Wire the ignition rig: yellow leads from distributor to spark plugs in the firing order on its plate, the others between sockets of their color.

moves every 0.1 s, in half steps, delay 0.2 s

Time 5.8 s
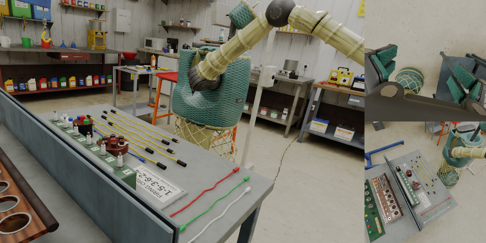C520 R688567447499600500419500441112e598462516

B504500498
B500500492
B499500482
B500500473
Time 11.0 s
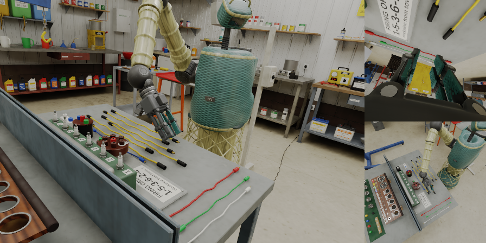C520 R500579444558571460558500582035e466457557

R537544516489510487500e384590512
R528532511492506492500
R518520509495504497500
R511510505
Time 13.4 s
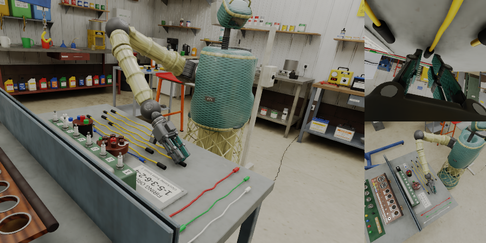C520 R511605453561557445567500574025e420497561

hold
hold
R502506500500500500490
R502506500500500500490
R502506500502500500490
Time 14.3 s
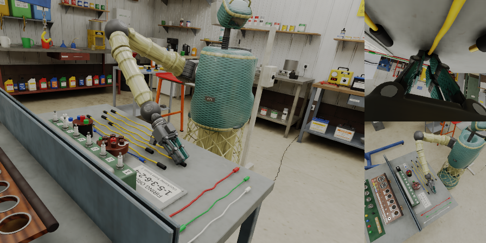C520 R511606453561557445567500574014e420499561

hold
hold
R500492498
R500480500
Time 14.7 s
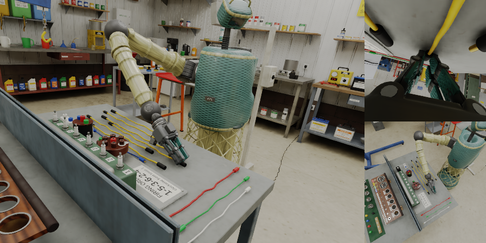C520 R511606453561557445567500574014e419500561

R500462500
R500454500
R502468500
hold
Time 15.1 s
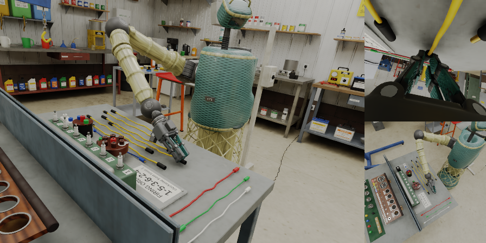C520 R511602453560557444568500574014e421495562

hold
hold
hold
R498486500501490502500
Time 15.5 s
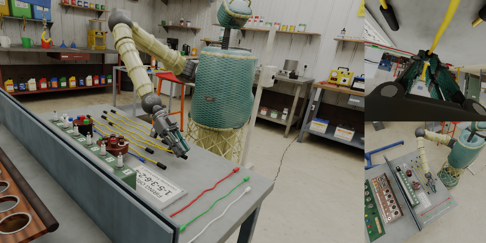C520 R511598453560557445568500574014e423490563

R492472498503480505500
R487456495506468510500e627388473
R474452496509456515500e634402470
R456456493510446519500e620432465
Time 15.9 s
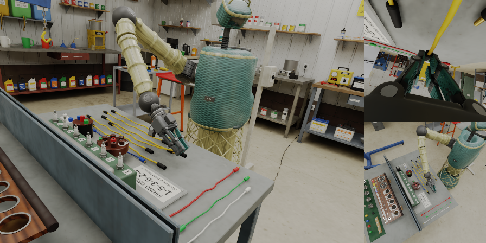C520 R510595453564558450562500578014e432481561

R444464492509440521500
R438472492506436524500
R437476496504436524500
R438474507502436525500
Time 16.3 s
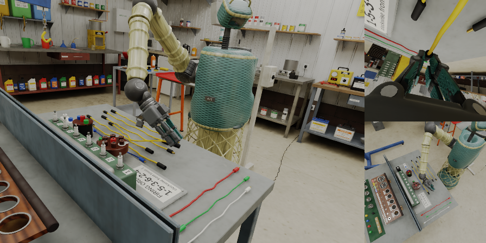C520 R501586451569569479528501596014e456466554

R441472520498434524500
R443466529496436526500
R445464531491438527500
R440464526486444531500
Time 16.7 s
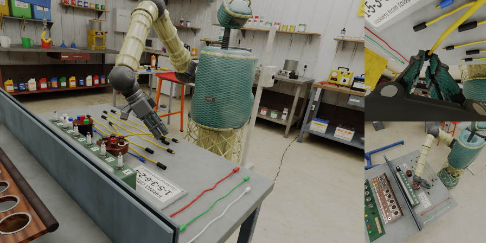C520 R487581453558581511481501598014e464467547

R435466519480450536500
R428462508471458542500
R424462499464466544500
R421460494460470545500
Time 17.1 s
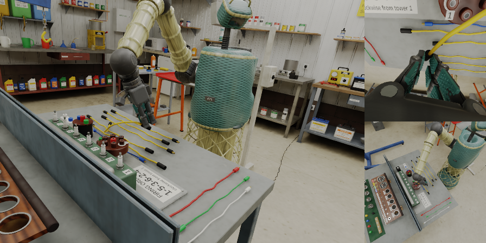C520 R474573459531593521443501582014e471460551

R421462488456470544500
R419462486452470541500
R423464485451472537500
R430474476455476532500
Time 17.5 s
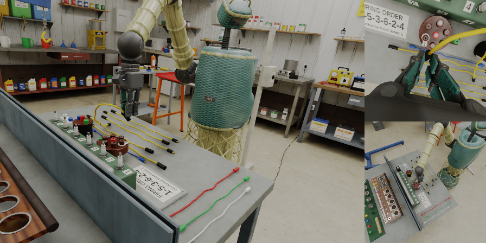C520 R457565458498600496425501566014e480447562

R439486466461480525500
R451504450471486517500
R459516442478490513500
R467520442483492510500
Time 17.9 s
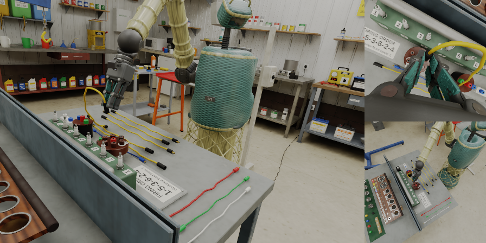C520 R442559453479591463414500551014e482441570

R474520448488494507500
R483514461491496504500
R492510473493496502500
R497504487
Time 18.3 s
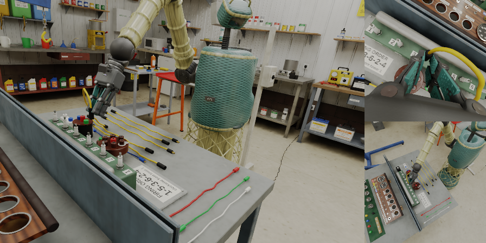C520 R434563441475584451411500545014e479446563

hold
hold
hold
hold
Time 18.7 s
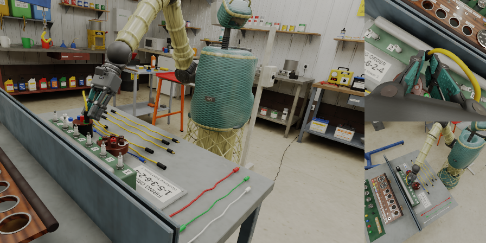C520 R432565437475582448410500544014e478448561

hold
hold
R504520499
R508538500
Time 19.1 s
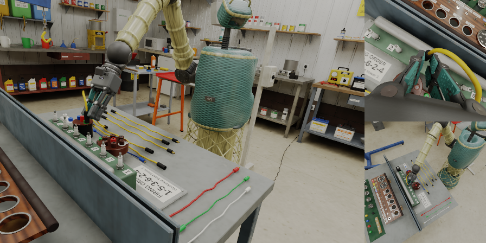C520 R432565437475582448410500544014e478448561

R506538500
R502526500
R502520500
R502520500
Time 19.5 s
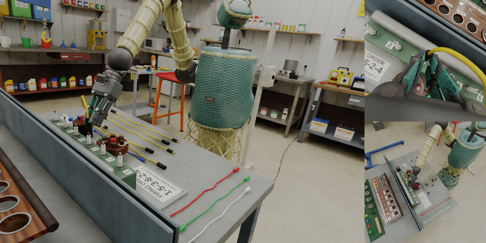C520 R433571437475582448410500544014e479450558

R500514498
hold
hold
hold
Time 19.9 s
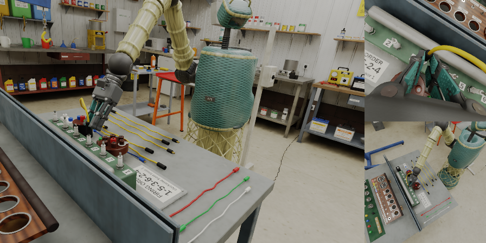C520 R433574437475582448410500544014e479452556

R500510500
R500514500502500499500
R500520500504500499500
R500526500507500498500
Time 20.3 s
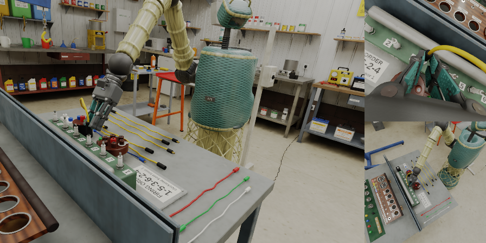C520 R433574437475581448410500544014e479452556

R500524498
R499528498507500496500
R501534496
R500538498
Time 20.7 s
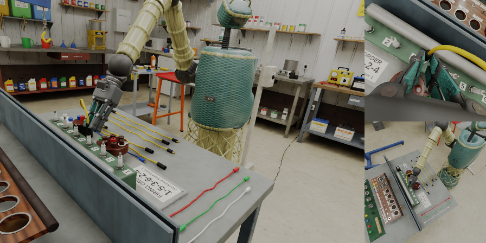C520 R433575438475582448410500544014e479452555

R502536499507500498500
R500538498
R500540498
R500540498510500494500
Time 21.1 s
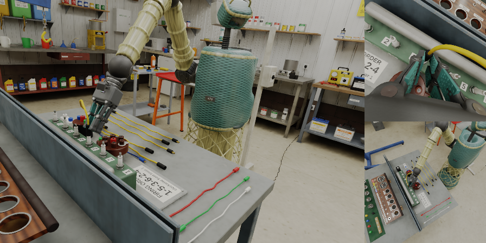C520 R433576438474582448410500544014e480453554

hold
hold
R500520498
R499502496
R499498496
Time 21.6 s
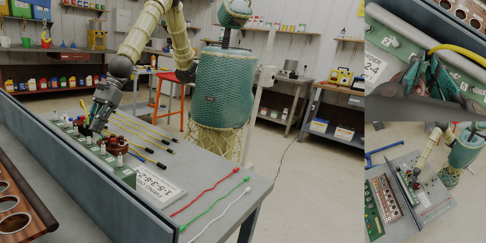C520 R433576438474581448410500544014e480453554

R500498498
hold
R499498498
hold
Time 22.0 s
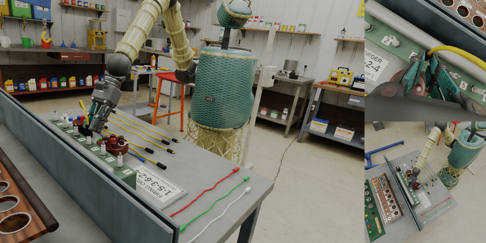C520 R433576437476584452410500544014e477453555

hold
R499496498
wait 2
R500500500500500500500
hold
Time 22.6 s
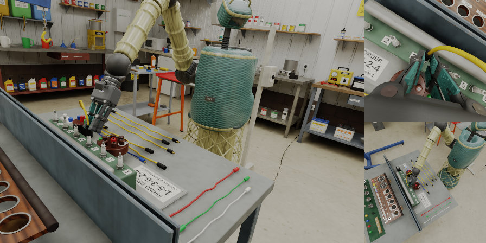C520 R433576437476585452410500544014e477453556

hold
hold
R500500500500500500510
R500500500500500500509
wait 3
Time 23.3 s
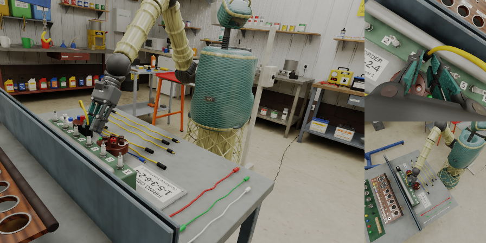C520 R433576437477584452410500544023e477453556

hold
R503492505
R507484514
R514476526
R519470538
R524464550
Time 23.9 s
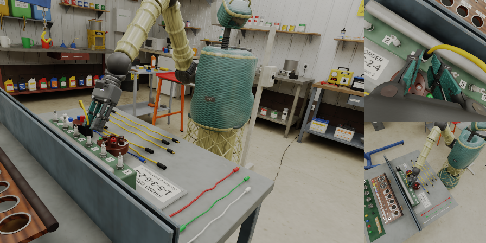C520 R434575439476584452410500544023e477452557

R530458561500500500504
R531460574504498499500
R532466585507496498508
R527482596514492493500
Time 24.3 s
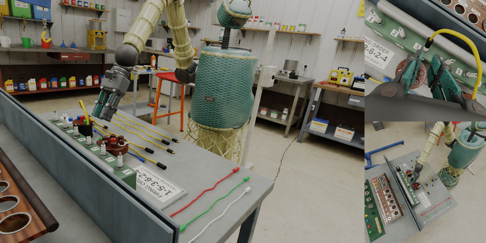C520 R439567449476584452410500544023e483443567

R520496606519490490500
R507510609523486489500
R494520606525484490503
R469532595527484490500
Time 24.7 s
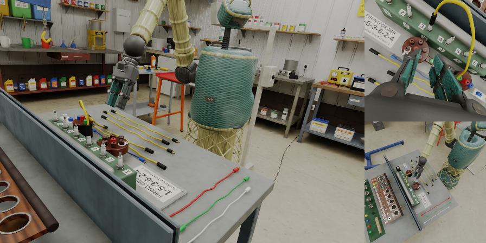C520 R445562470482589458408500540031e480434584

R446544583529484491500e401526539
R430556573529484493500e398538521
R422564565526486494500
R430568556522488495500
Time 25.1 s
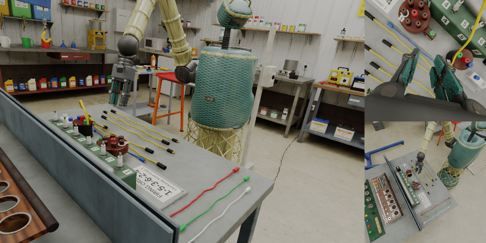C520 R439568491492596474404500528034e463435596

R442566549519490497500
R456566544515492498500
R470566538509496498500
R479560532504498499500
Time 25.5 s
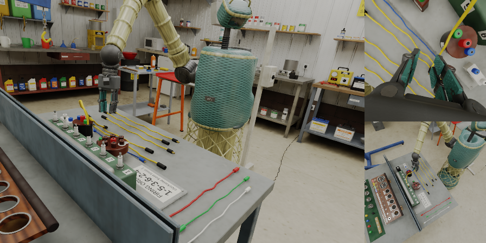C520 R424582504498599489402500519034e446444597

R487552528504498501500
R491536518
R495522511
R499510506
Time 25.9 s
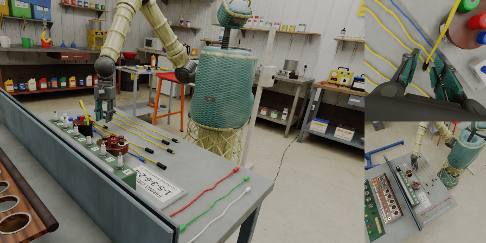C520 R419596511499600494401500516034e440449594

hold
hold
hold
R500498500
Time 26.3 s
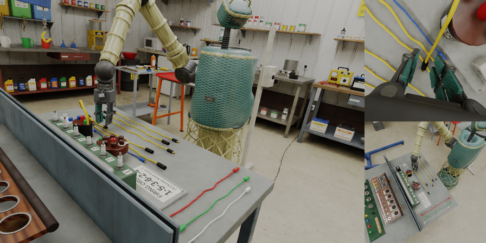C520 R418599513499600494401500516034e439450593

hold
R500498500
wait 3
R498512500506498500500
R496524499511496499500
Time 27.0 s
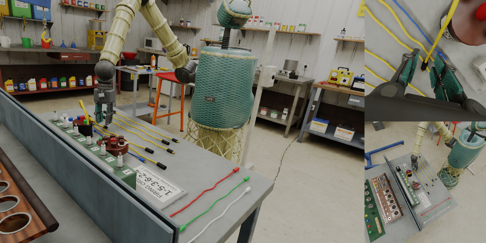C520 R418599513499600494401500516034e440450593

R497532497509498498500
R498532500
R500522502
R502514500
